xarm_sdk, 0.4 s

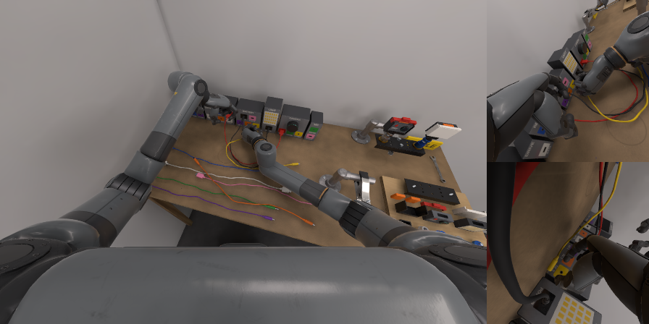R 665 -58 861, 89 -36 -28, 34 93 -12, 14, tips 25 24 124, 26 75 125, 6 35 77, -12 33 68. L 628 79 953, -1 -5 -100, -52 85 -4, 19, tips 17 -22 107, 26 -71 109, 6 -44 75, -13 -40 67. Base. Head 0 58. Camera 119 0 1441, 53 0 -85, 0 -100 0
right.set_servo_cartesian([664.6, -57.9, 860.6, -156.3, 72.2, -177.2])
right.set_gripper_position(123)
right.move_thumb(24.9, 24.3, 123.5)
right.move_index(26.1, 74.6, 124.7)
right.move_middle(5.6, 34.9, 76.7)
right.move_ring(-12.4, 32.8, 67.7)
left.set_servo_cartesian([627.7, 78.6, 953.5, -177.7, -1.8, -148.8])
left.set_gripper_position(164)
left.move_thumb(17.3, -22.1, 107.4)
left.move_index(26.1, -70.7, 109.2)
left.move_middle(5.6, -43.6, 74.7)
left.move_ring(-13.1, -40.1, 66.7)
base.move(0.0, 0.0, 0.0)
head.move(-0.1, 58.1)

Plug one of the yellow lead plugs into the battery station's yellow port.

right.set_servo_cartesian([657.9, -61.0, 860.7, -156.3, 72.2, -171.5])
right.set_gripper_position(127)
right.move_thumb(25.0, 24.4, 123.5)
right.move_index(26.5, 75.2, 124.4)
right.move_middle(5.6, 35.1, 76.1)
right.move_ring(-12.6, 32.7, 67.7)
left.set_servo_cartesian([627.8, 79.2, 953.4, -177.7, -1.8, -148.8])
left.set_gripper_position(168)
left.move_thumb(17.3, -21.5, 107.8)
left.move_index(26.0, -70.9, 108.9)
left.move_middle(5.6, -43.7, 74.8)
left.move_ring(-13.3, -40.1, 66.8)
